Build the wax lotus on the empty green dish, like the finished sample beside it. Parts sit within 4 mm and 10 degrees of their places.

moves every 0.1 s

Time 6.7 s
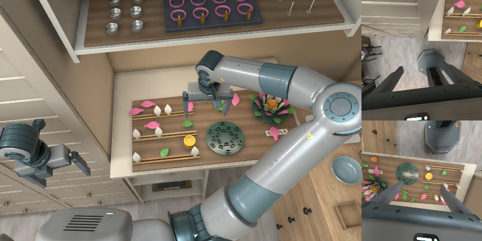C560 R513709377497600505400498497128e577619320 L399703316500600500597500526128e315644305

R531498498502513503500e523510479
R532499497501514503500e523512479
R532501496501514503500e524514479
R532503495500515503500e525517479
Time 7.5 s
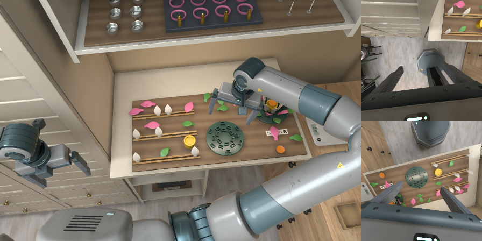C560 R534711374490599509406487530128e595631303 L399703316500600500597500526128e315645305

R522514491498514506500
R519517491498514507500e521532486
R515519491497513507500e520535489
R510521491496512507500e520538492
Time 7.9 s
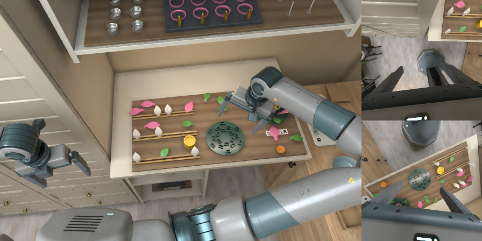C560 R541717371482598509413480546128e603642296 L399703316500600500597500526128e315644305

R506523491496511507500e517540496
R501524492496511507500e516541497
R497525493496510507500e514543500
R492525494495508507500e511543506
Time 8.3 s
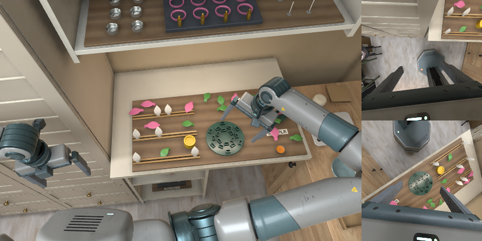C560 R543725369474596507422475558128e609656294 L399703316500600500597500526128e315645305

R488525494494507507500e509544509
R483524495494506507500e506543513
R480523496494505506500e504543516
R476522497495504505500e500541521
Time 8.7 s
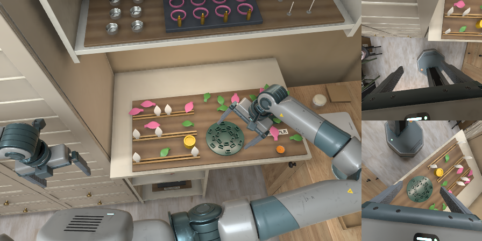C560 R538734368466594503429473565128e612670297 L399703316500600500597500526128e315645305

R473521497495502504500e498540524
R471519498495501504500e496536526
R469517498495501503500
R468515499495500502500
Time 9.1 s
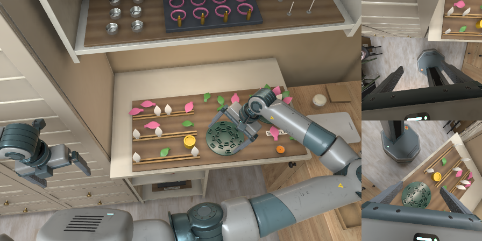C560 R529741368461592498432473569128e611682305 L399703316500600500597500526128e315645305

R467513499496499501500
R467511499496499500500e486521533 Le500501501
R468509500497498499500e485515535
R468507500497498498500e484510535
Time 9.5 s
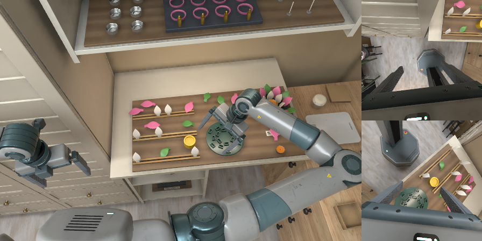C560 R518746368461592493432476569128e607690315 L399703316500600500597500526128e315644305

R467506500498497497500e481506538
R470505500499497496500e480502536
R473503500499497495500e479499535
R476501500500498495500e479498532
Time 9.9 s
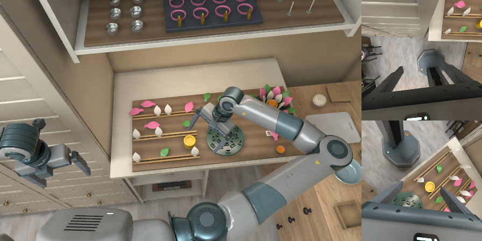C560 R508748369465593490429481567128e601691328 L399703316500600500597500526128e315644305

R478500501500498494500e480494531
R481499501501498494500e480490529
R483498501501498493500e480487528
R485497502502498493500e480486525 Le499502500
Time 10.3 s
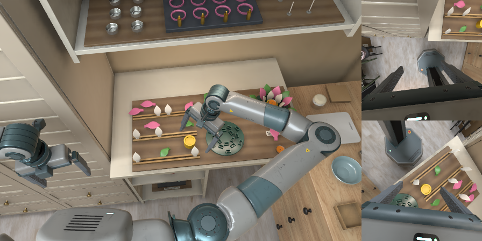C560 R501748370472595489426486566128e595688338 L399703316500600500597500526128e315644305

R487497502503498492500e480485524
R490497502503499492500e481482521
R492496503503499493500e481481519
R494495503503500493500e482483517
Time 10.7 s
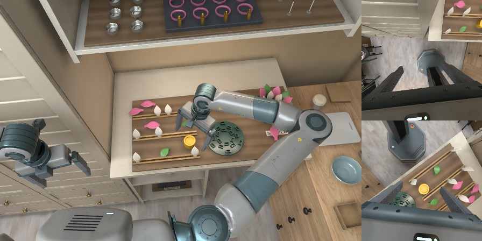C560 R497748371481598491424491564128e589682345 L399703316500600500597500526128e315645305

R495495504503500493500e484481515
R497495503503500493500e483481514
R498495504504500493500e485482512
R499494504504500494500e486484510
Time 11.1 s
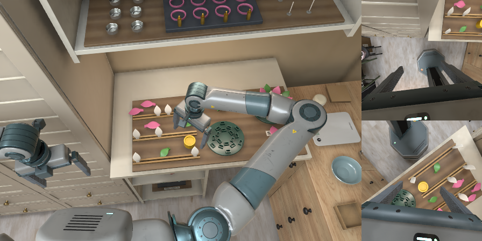C560 R496746373490599494423496564128e584676350 L399703316500600500597500526128e315644305

R499495503503500494500e488485509
R500495503503500495500e490486507
R500495502503500496500e490487506
R500496502502500496500e493488505
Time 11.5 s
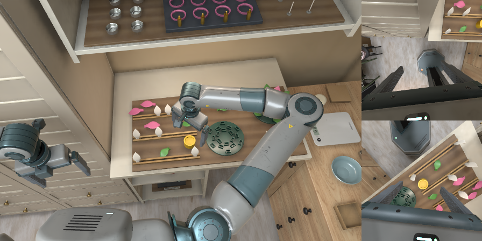C560 R496745374496600498423498564128e580671352 L399703316500600500597500526128e315644305

R500496502502500497500e491490505
R501497501502501497500e493493504
R501497501
hold
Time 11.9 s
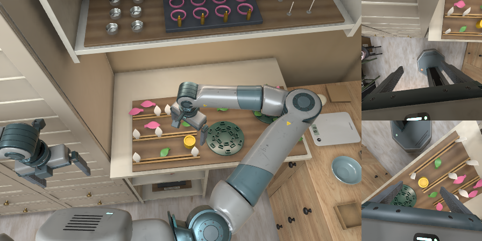C560 R496744375499600500423500564128e579668353 L399703316500600500597500526128e315644305

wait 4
R499498498
hold
R499498498
hold
hold
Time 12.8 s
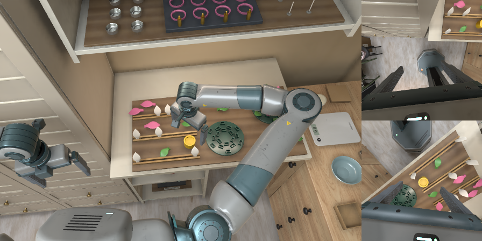C560 R496744375500600500423500564128e578668353 L399703316500600500597500526128e315644305

R500505500500500500460
R500513503500500500460
R500526507500500500460
R500536509500500500477e495514507
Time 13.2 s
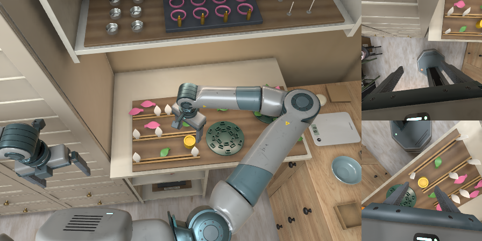C560 R496748376499600500423500564083e578670354 L399703316500600500597500526128e315644305

R501541510
R500540508
R500530504
R500519501
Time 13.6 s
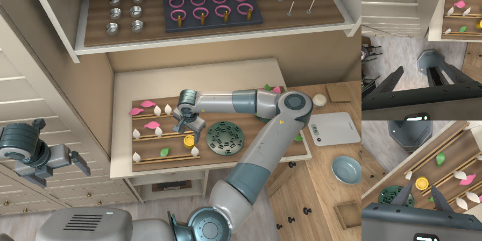C560 R497761379500600499423500564065e577675356 L399703316500600500597500526128e315644305

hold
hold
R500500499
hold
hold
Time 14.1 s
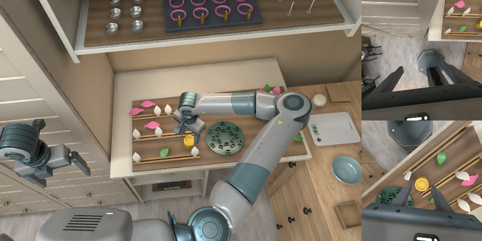C560 R497764380499600500423500564065e577677356 L399703316500600500597500526128e315644305

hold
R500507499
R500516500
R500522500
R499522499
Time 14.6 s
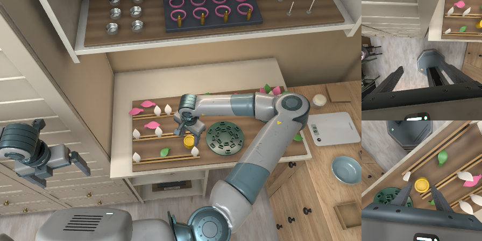C560 R497768380500600500423500564065e576679357 L399703316500600500597500526128e315644305

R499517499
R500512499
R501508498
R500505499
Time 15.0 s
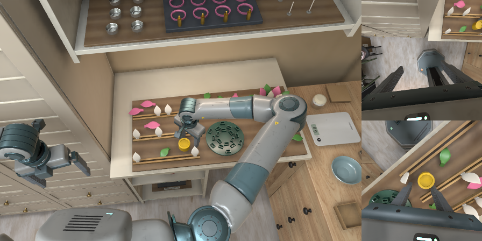C560 R497773380499600500423500564065e576682357 L399703316500600500597500526128e315644305

hold
hold
hold
R500489499e497491501
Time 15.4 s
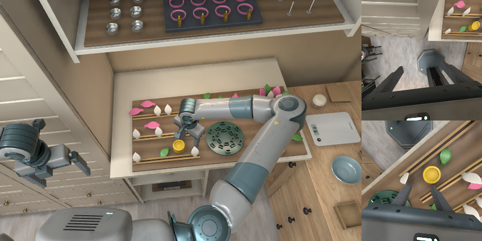C560 R497774380499600500423500564065e576682358 L399703316500600500597500526128e315644305

R500479499e500488499
R500471499e500485498
R500472499
R500479499
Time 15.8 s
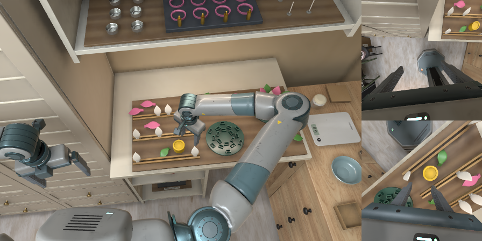C560 R497765380499600500423500564065e576677357 L399703316500600500597500526128e315644305

hold
hold
hold
hold
R498489498
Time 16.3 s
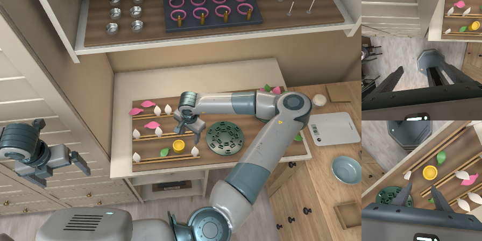C560 R497763380499600500423500564065e577676356 L399703316500600500597500526128e315644305

R495478497500501500500
R485466492500504500500
R474466486500506500500
R468491483500507500500
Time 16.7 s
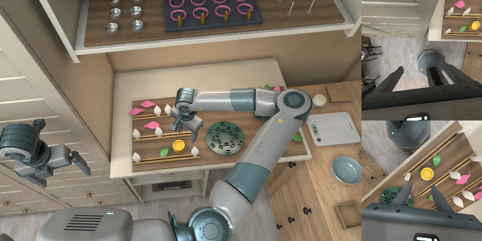C560 R493755378499600500426499567065e574672357 L399703316500600500597500526128e315644305

R470520484500506499500e471503521
R480532489500505500500
R490527494
R497515497
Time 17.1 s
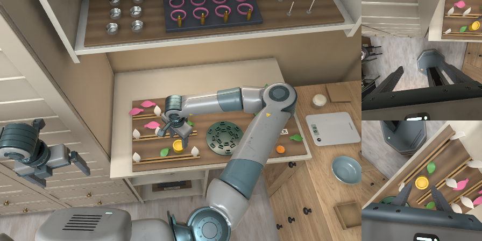C560 R485762375500600500430500572065e567674363 L398703316500600500597500526128e315644305

hold
hold
hold
hold
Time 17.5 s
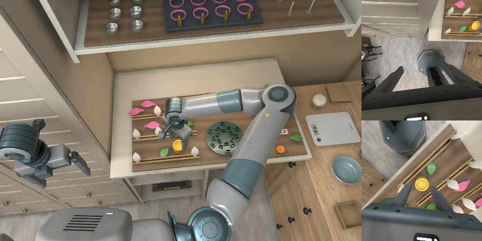C560 R484764374499600500430499572065e567675363 L399703316500600500597500526128e315644305

R500507500
R500516500
R500522499
R500522499
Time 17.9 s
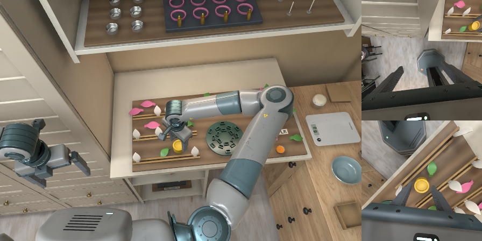C560 R485769375499600500430500572065e566678364 L399703316500600500597500526128e315644305

R500517499
R500512499
R500506499
hold
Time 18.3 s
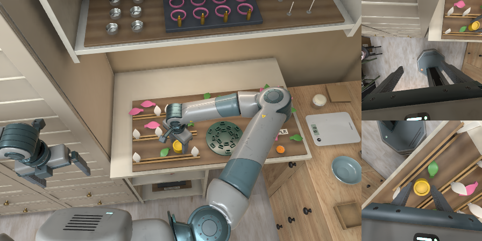C560 R485773375499600500430500572065e566681365 L399703316500600500597500526128e315644305

hold
hold
R499499499500500500497
R500499499500500500496
hold
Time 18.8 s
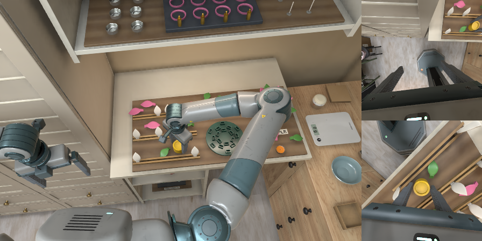C560 R484773375499600500430500572061e566681365 L399703316500600500597500526128e315644305

R500499499500500500497
hold
R500499499500500500497
hold
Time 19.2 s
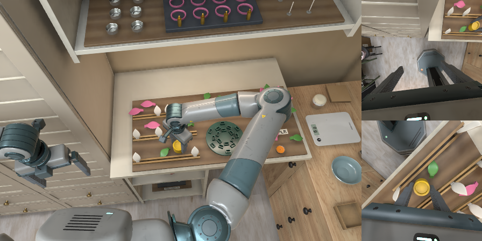C560 R484773375499600500430500572055e566681365 L399703316500600500597500526128e315644305

R500499499500500500497
hold
R500499499500500500497
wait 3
R500494499
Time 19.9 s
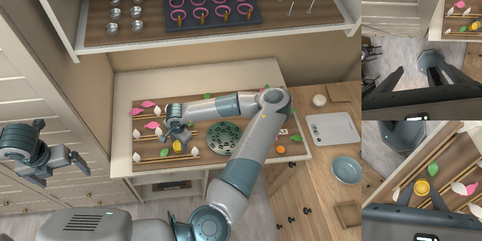C560 R485773375499600500430500572052e566681365 L399703316500600500597500526128e315644305

R500487499
R499475499e499485499
R501464499501499499500
R511451502501493500500
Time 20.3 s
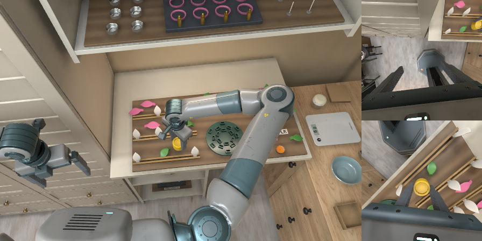C560 R485765375500600500430500571052e566677364 L399703316500600500597500526128e315644305

R524444504500485500500
R544452509499477500500
R561468513499472500500e549495460
R572488517500469500500
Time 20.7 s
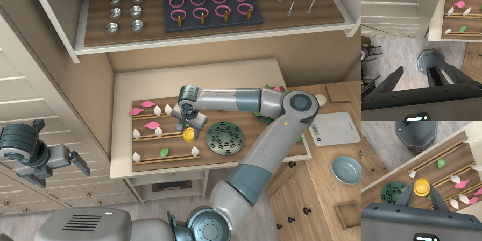C560 R500750378499600500413499550052e579671354 L399703316500600500597500526128e315644305

R576503518500468500500
R576515517500468499500
R573523516500469499500
R564531514500473499500
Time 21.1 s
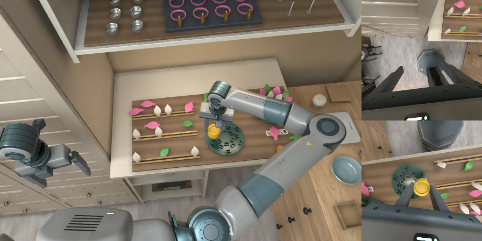C560 R526755383499600499401499515052e595678337 L399703316500600500597500526128e315644305

R553535512501479499500
R533530507501487499500
R516521503
hold
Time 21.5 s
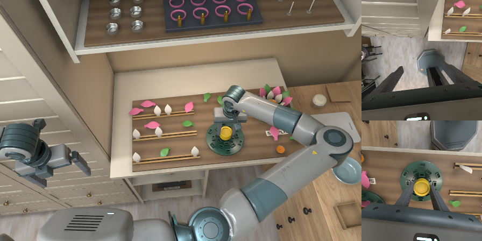C560 R537765386499600500400499500052e600683330 L399703316500600500597500526128e315644305

R500503499500499499500
hold
hold
hold
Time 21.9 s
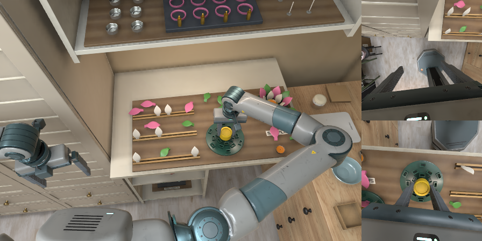C560 R537766386500600499400500500052e600683330 L399703316500600500597500526128e315644305

R500500499
R500502498
R500507498e497497503
R499510498e497497504
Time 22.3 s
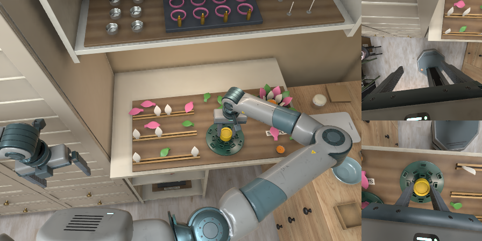C560 R538768386500600499400500500052e600683330 L399703316500600500597500526128e315644305

R499510499e498501504
R499507499e497501504
R500504499e498501503
hold
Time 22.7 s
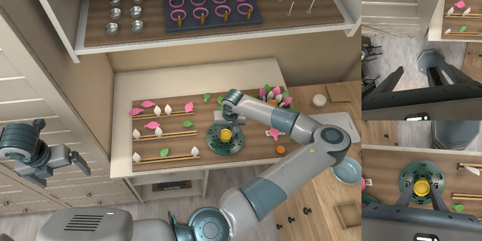C560 R537770386500600499400500500052e599683331 L399703316500600500597500526128e315644305

hold
hold
R499499499500500500510
hold
hold
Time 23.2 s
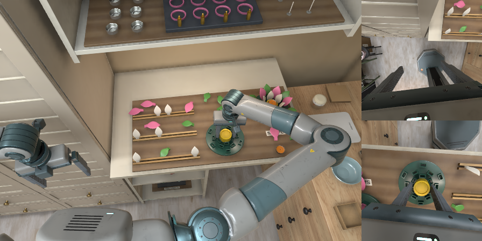C560 R537770386500600499400500500062e599683331 L399703316500600500597500526128e315644305

hold
R500496499
R500491499
R502481498500501500500
R506470497500503500500
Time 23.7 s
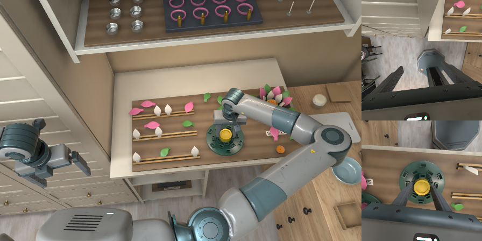C560 R538768386500600499400500500062e600683330 L399703316500600500597500526128e315644305

R520467494500509500500
R540474489500517500500
R557485485500525500500
R566493483500530500500
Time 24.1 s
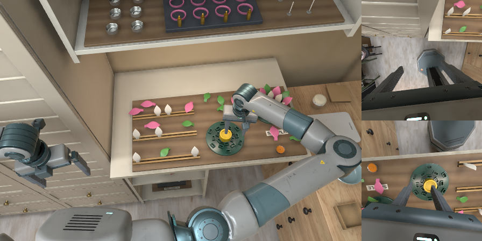C560 R549759383499600499401499517062e606684319 L399703316500600500597500526128e315644305

R569498482500533499500
R570501482500535499500
R569504483500535499500e514516453
R569506483499534499500e511517458
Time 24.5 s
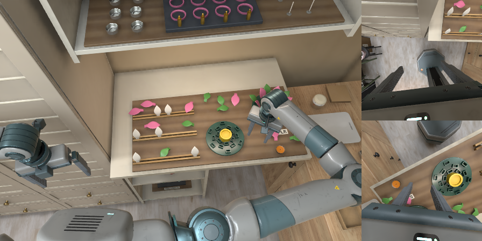C560 R573759377499600500416499554062e612690301 L399703316500600500597500526128e315645305

R566508483499531499500
R562511484500527499500
R549513487500520499500
R530514491500512499500
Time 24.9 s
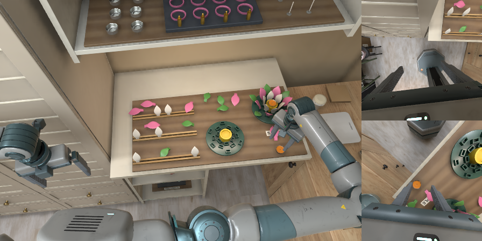C560 R594763371499600499438500579062e614695288 L399703316500600500597500526128e315645305

R513510495
R503506498500502499500
hold
hold
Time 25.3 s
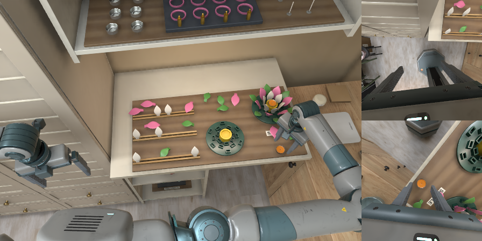C560 R597766370499600499442500582062e614695287 L399703316500600500597500526128e315645305

hold
R500507498500500500488
R500515498
R500521498
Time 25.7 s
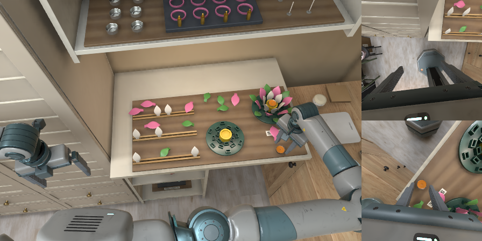C560 R597770370499600499442501582050e614695287 L399703316500600500597500526128e315645305

R500521499e499503503
R500517498e499504503
R499512499e500501501
hold
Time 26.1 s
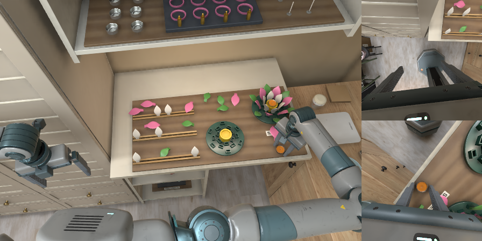C560 R598776370499600499442501582050e614695287 L399703316500600500597500526128e315644305

R499502499
R499499499
hold
hold
R499499499500500501497
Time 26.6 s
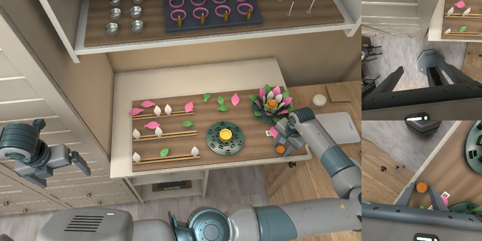C560 R597776370499600499442500582050e614695288 L399703316500600500597500526128e315645305

hold
R500499499500500500497
hold
R499498499501500500497
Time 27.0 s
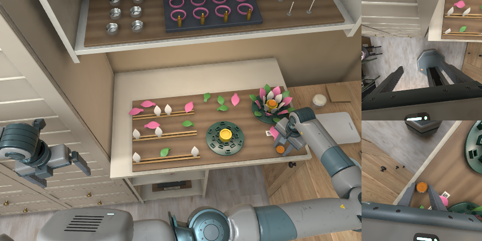C560 R598776370499600499442500582041e614695288 L399703316500600500597500526128e315645305

hold
R499498499500500500497
hold
R500499499500500500497
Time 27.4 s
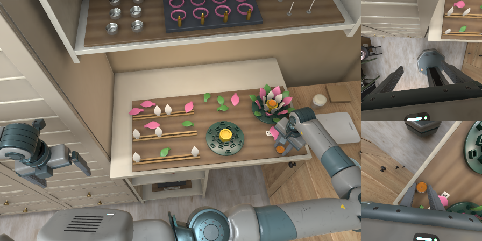C560 R597776370499600499442500582038e614695288 L399703316500600500597500526128e315645305

hold
hold
hold
R499496498
R499492498
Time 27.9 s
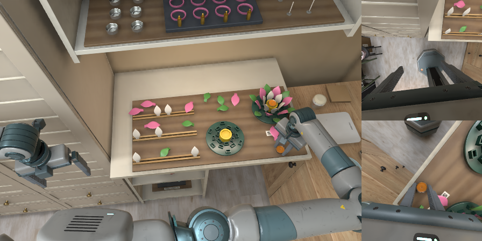C560 R597776370499600499442500582037e614695287 L399703316500600500597500526128e315645305

R491483501500495500500
R475475505500487500500
R458470509501478499500
R444472512501470499500
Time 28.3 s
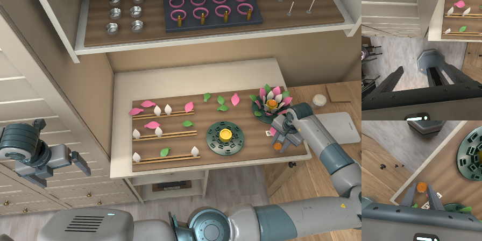C560 R591769371499600499433500574037e614694290 L399703316500600500597500526128e315645305

R438476513501464500500
R435479514500460500500
R434482514500459500500
R434483514500458500500
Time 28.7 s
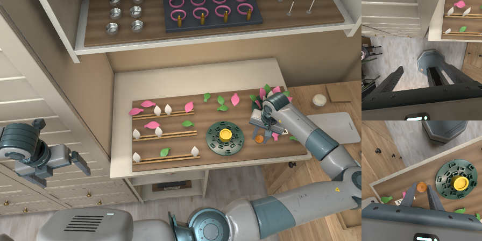C560 R570762377500600500407500537037e611689303 L399703316500600500597500526128e315645305

R433485514500459500500
R433487514500461500500e476481552
R437494513500465500500e475480550
R446505511501472500500
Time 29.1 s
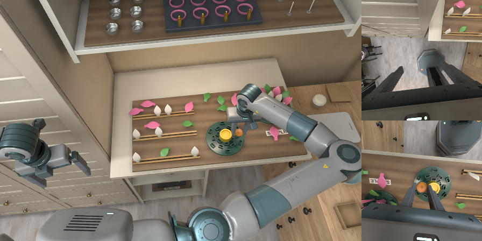C560 R547758383501600500400501491037e605683321 L399703316500600500597500526128e315644305

R461512507500480500500
R478514503
R491510501
R498505499501499501500
